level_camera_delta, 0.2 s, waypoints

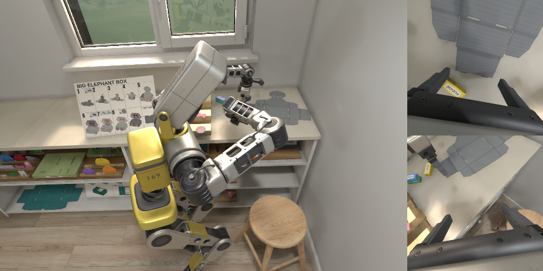R 151 796 969, 33 82 47, 81 0 -58, 110. L 200 880 1253, 0 100 0, -25 0 -97, 110. Base. Camera 923, -4 67 74, 100 5 0

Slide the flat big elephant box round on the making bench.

R500500500 L501520501500500500500
